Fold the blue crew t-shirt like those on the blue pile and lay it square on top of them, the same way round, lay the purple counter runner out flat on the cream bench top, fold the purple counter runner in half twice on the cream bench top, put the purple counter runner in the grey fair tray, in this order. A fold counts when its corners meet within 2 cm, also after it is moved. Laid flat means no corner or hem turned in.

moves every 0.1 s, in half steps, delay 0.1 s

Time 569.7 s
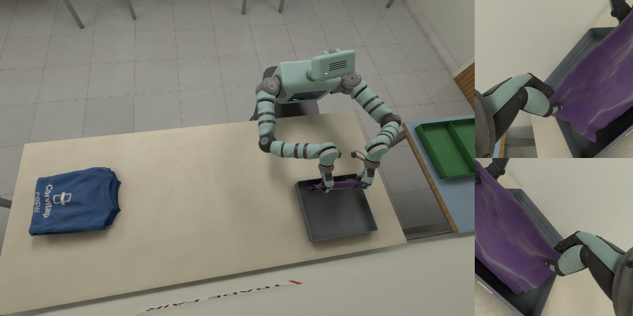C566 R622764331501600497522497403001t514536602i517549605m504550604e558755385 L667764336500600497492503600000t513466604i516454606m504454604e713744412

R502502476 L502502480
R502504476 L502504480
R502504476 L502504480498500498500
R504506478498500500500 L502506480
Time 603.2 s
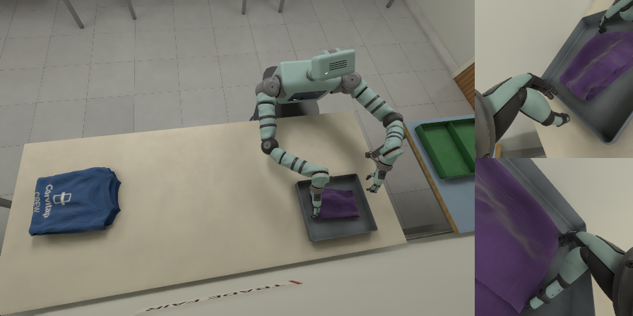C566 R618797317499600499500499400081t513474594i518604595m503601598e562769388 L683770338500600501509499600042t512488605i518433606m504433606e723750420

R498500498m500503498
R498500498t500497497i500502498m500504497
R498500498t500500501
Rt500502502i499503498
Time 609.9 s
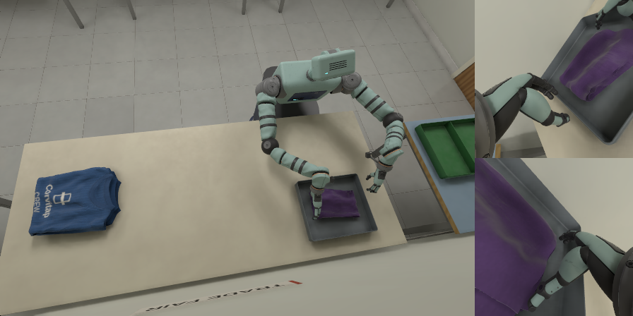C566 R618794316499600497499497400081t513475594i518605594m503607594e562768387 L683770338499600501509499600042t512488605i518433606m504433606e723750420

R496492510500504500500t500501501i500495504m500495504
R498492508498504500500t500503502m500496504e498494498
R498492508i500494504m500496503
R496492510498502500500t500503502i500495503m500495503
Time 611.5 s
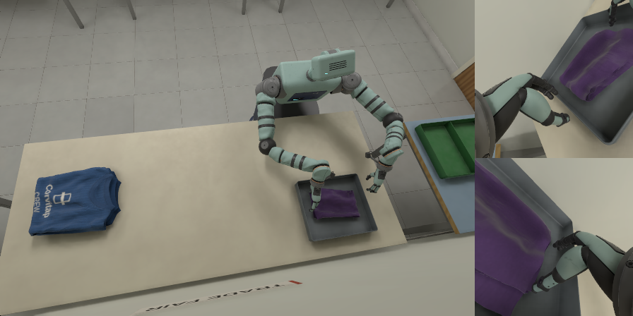C566 R616791321499600493490493401075t513496605i518582606m504586605e559770388 L683770338500600501509499600042t512488605i518433606m504433606e723750420

R498498508498504500500t500502499i500498499m500495500
R498496508500504500500i500498500m500496500
R498496510498504500500i500495500m500495500
R498496510498504500500t500502499m500495500
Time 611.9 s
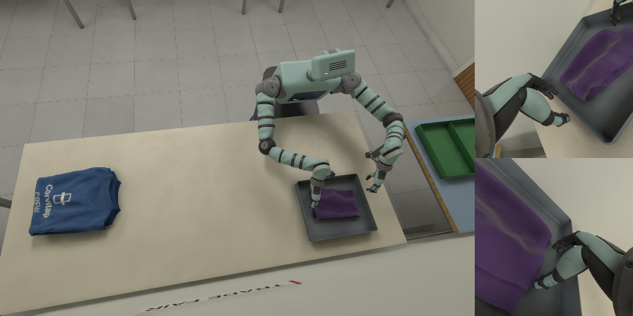C566 R616791323499600492487491401068t513498605i518579605m504580605e559771388 L683770338499600501509499600042t512488605i518433606m504433606e723750420

R496496508t500504500i500495500m500495500
R498496508498502500500t500506500m500496500
R498496508498504500500t500504500m500499500
Rt500511500i500493500m500497500
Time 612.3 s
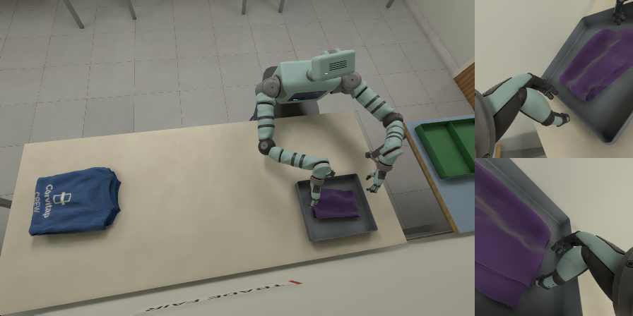C566 R616791324498600490484490402058t513503604i517574605m504575605e558772389 L683770338500600501509499600042t512488605i518433606m504433606e723750420

Rt500503500i500498500m500499500
Rt500499500i500501500
hold
hold
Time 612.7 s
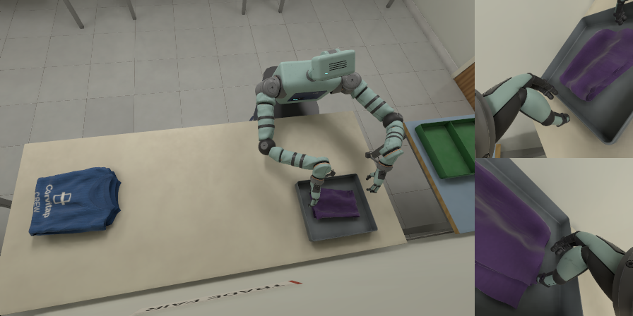C566 R616791324498600491484490402055t513505605i518573605m504574605e559772389 L683770338500600501509499600042t512488605i518433606m504433606e723750420

hold
R498504504
R498510504
R498510502
R498508502
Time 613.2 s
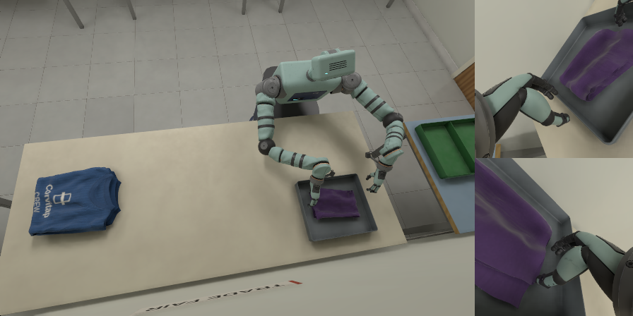C566 R616793324498600491484490402056t513505605i518573605m504574605e558773389 L683770338500600501509499600042t512488605i518433606m504433606e723750420

R498504502
R500502502
R500502504
R498502504
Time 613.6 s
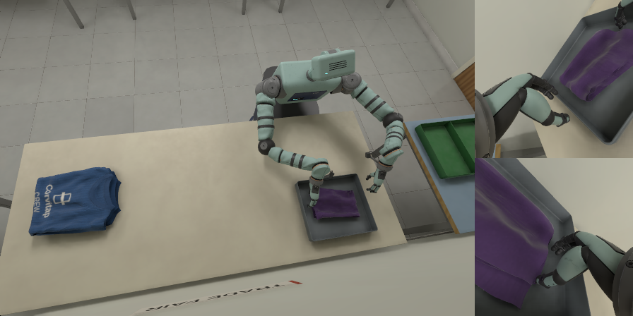C566 R616794324498600491484490402056t513505604i518573605m504574605e558773389 L683770338500600501509499600042t512488605i518433606m504433606e723750420

R498502504
R498502506
R498502510500502500500t499499500
R498502512t499498500
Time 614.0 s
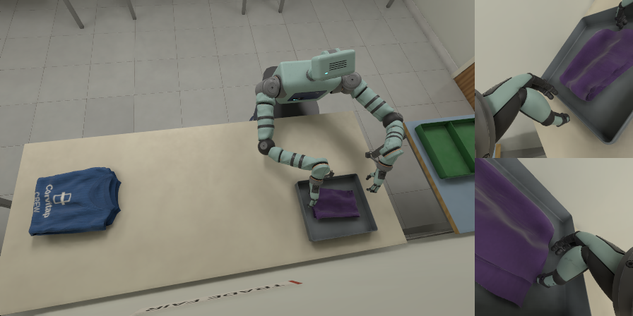C566 R616794325498600491484491402054t513507604i518573605m504574605e558774389 L683770338499600501509499600042t512488605i518433606m504433606e723751420

R498502514498502500500
R498502514498502500500t499495500
R498502514500504500500t499493500
R500502516t498492500
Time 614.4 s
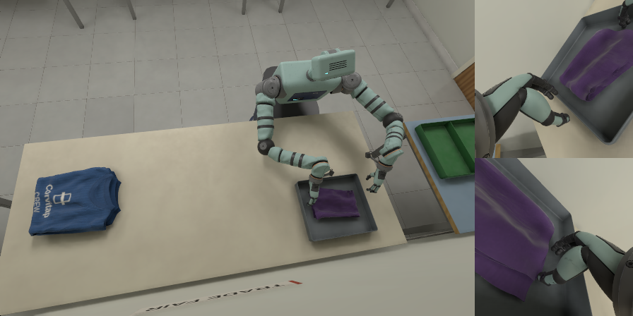C566 R615794327498600491482490402051t513510604i518573605m504574605e558775390 L683770338499600501509499600042t512488605i518433606m504433606e723751420

R500502516500502502500t498491500
R500500514t499490500
R500502514500502500500t499489499
R500502516500504500500t499490499
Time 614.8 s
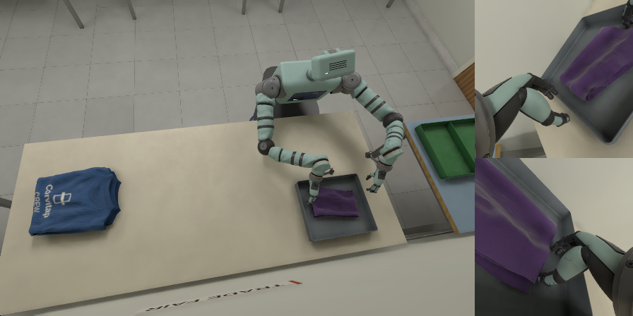C566 R615794329497600491480491402053t512507605i518573605m504574605e558776390 L683770338499600501509499600042t512488605i518433606m504433606e723750420

R500500516
R500500514498502500500t500490499
R500500512
R500502510500502500500
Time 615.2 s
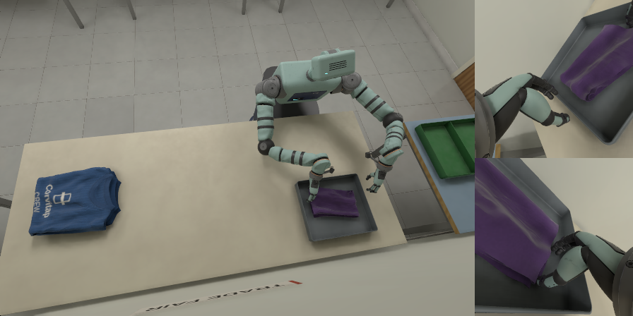C566 R615794331497600490478490403057t512504604i518573605m504574605e558777391 L683770338500600501509499600042t512488605i518433606m504433606e723750420

R500502508t501494500
Rt501495500
hold
hold
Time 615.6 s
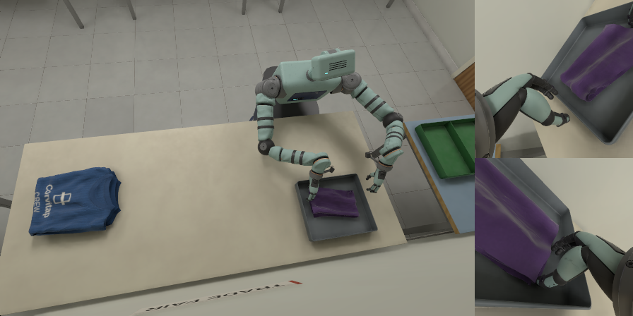C566 R616794332497600491477491403057t512504605i518573605m504574605e559778391 L683770338500600501509499600042t512488605i518433606m504433606e723750420

R500496504
R500490504
R500482502t501497499
R500476500500498500500t500501500i500503500m500503500
R500478496504492500500t500503500
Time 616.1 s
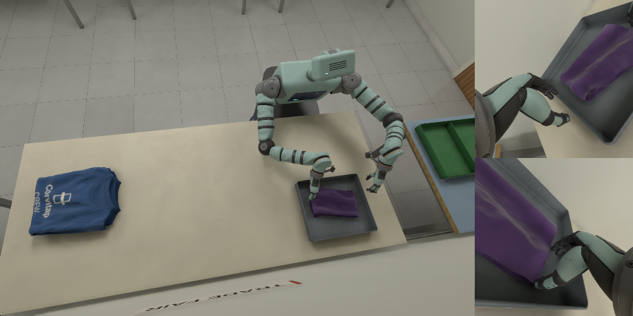C566 R616792332497600491478491403062t513499604i518574605m504574605e559777390 L683770338499600501509499600042t512488605i518433606m504433606e723750420

R500482492506486498500t500501501i500504500m500504500
R500484488506486498500i500503500m500503500e492474492
R500486486506486498500t500499500i500503500
R500484488506484498500t500497500i500504500m500503500
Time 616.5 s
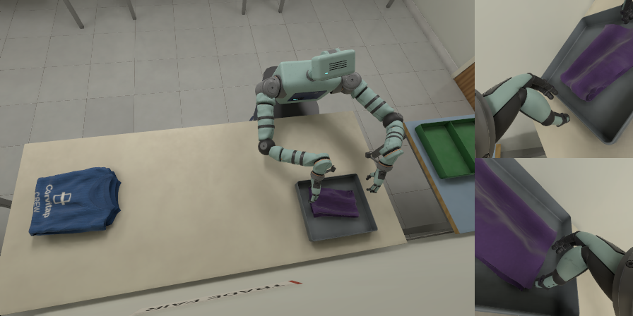C566 R616789329499600496488496401065t513500605i518578605m504578605e558772389 L683770338499600501509499600042t512488605i518433606m504433606e723750420

R500486488508484500500m500504500
R502488484508484500500t500495500i500504500m500505500
R504490480506484498500t500497500m500503500
R504492478506484500500t500496500i500504500m500504500
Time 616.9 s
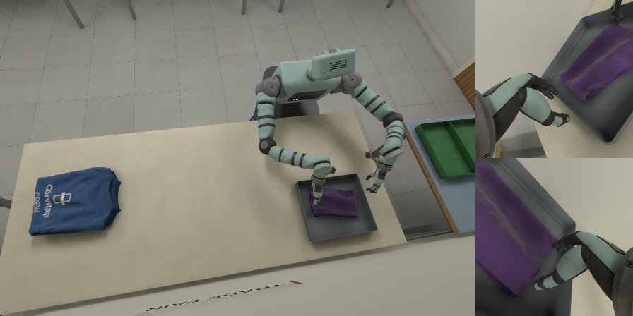C566 R617787325499600502501502400075t513495605i518583605m504583605e559768388 L683770338500600501509499600042t512488605i518433606m504433606e723750420

R504494478506484500500
R506494476506484500500t500496499i500504499m500505500
R506494476506484500500i500502499m500503500
R504494476506484500500t500497499i500502499m500503500
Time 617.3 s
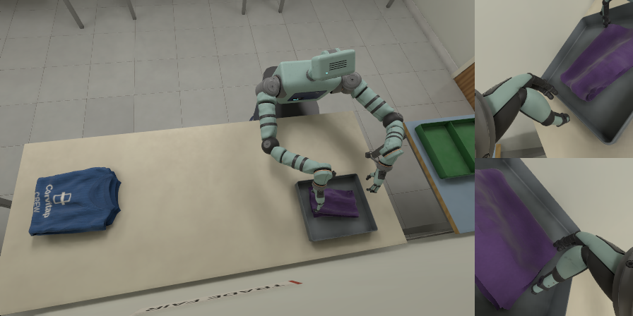C566 R619786320498600506512506401081t513492604i518587605m504587605e562765387 L683770338500600501509499600042t512488605i518433606m504433606e723750420

R504496476506486500500m500502500
R502500480504488500500
R502506486502490500500i500501500
R500512494502494500500
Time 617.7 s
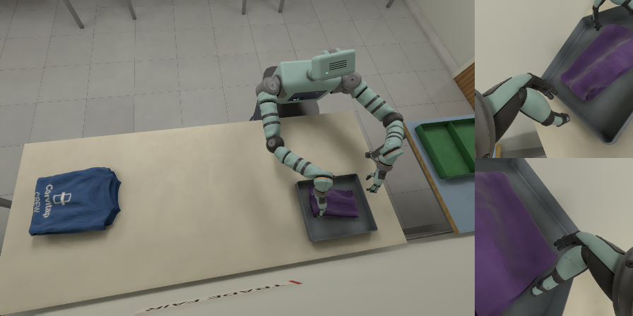C566 R620787314497599511523511403081t513490603i518589604m504589605e567759386 L683770338500600501509499600042t512488605i518433606m504433606e723750420

R498518502
R498518504
R498512504
R498508508
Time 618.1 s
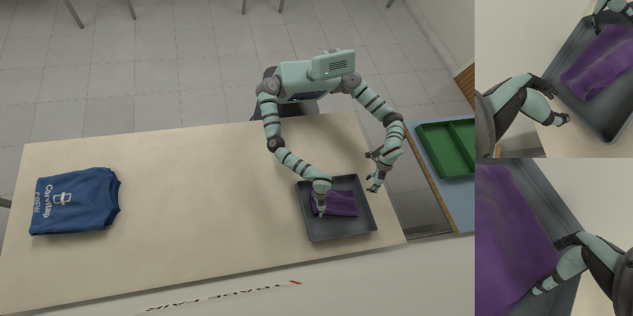C566 R620791314497599511523512404081t513490603i518589604m504590605e568761386 L683770338500600501509499600042t512488605i518433606m504433606e723750420

R498506512
R496504514
R496500514
R496500512
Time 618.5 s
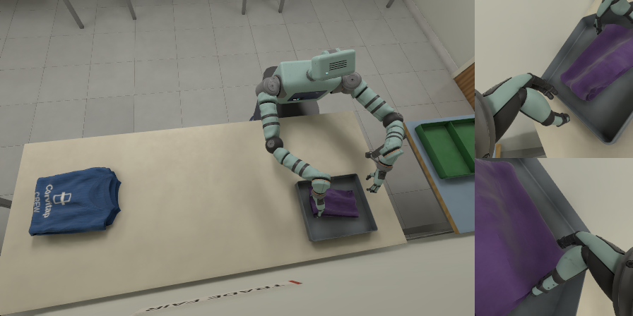C566 R620793315497599511523511403081t513490603i518589604m504590605e566763387 L683770338499600501509499600042t512488605i518433606m504433606e723750420

R498500510
R498502508
R498502504
R498502502
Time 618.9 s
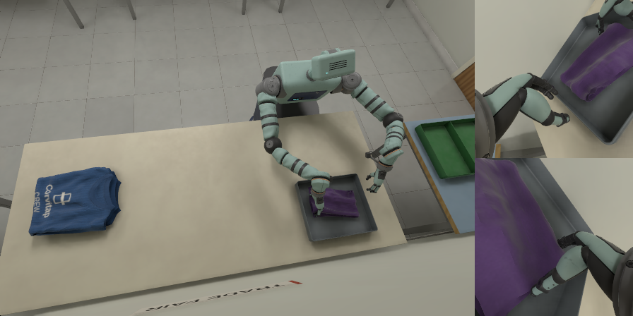C566 R620793317497599511523511403081t513490603i518590604m504590605e565764387 L683770338499600501509499600042t512488605i518433606m504433606e723750420

R498502504
R498502504
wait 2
R498502502
R498502500m500499501
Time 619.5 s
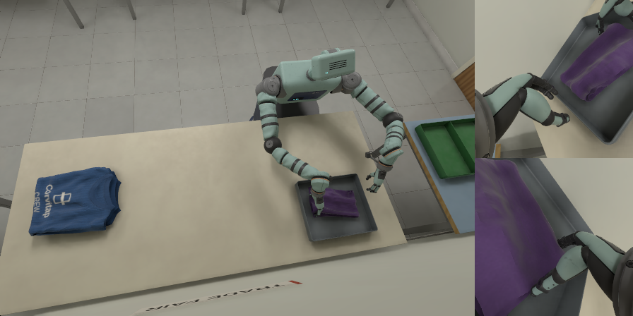C566 R620794317497599510523511403081t513490603i518589604m504590605e565765387 L683770338499600501509499600042t512488605i518433606m504433606e723750420

R498502496
R498502494
R498502494
R496502494m499504500
